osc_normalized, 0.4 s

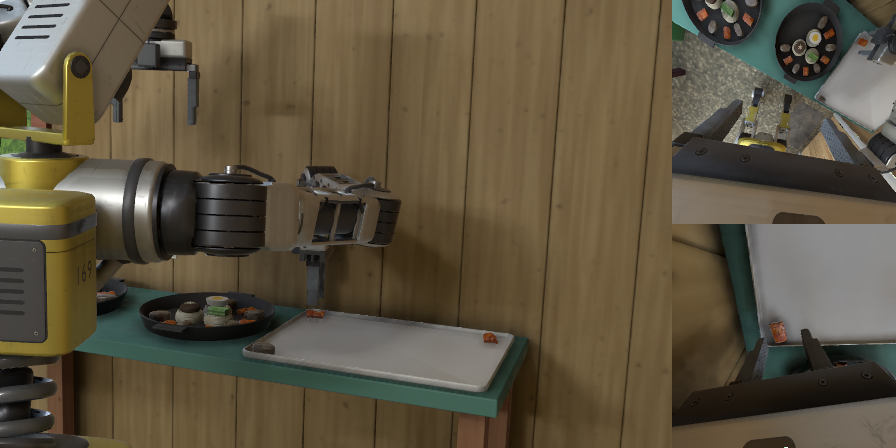R 570 -285 49, 0 1 -100, -100 8 0, 47. L 402 -31 372, 0 0 -100, 0 -100 0, 110. Base. Camera -944 -415 422, 99 6 -16, 7 -100 3

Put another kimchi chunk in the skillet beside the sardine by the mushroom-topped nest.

[-0.001, -0.001, -0.040, 0.000, 0.000, 0.000, 0.14, 0.000, 0.000, 0.000, 0.000, 0.000, 0.000, -1.00, 0.000, 0.000, 0.000]
